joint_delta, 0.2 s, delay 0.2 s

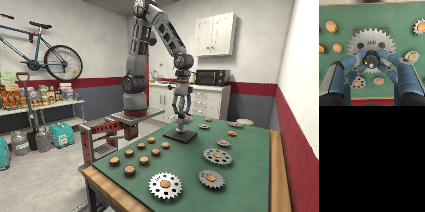R joints 2 9 135 0 36 -92, 652 -13 150, 0 0 -100, 0 100 0, 25, tips 19 -21 146, 18 20 146, -18 21 146, -18 -21 146. Torso joints 391. Camera 994 -657 359, -59 77 -24, 80 61 1

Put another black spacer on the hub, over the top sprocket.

R500522510500468500497t500502499i500498499m500498499r500502499
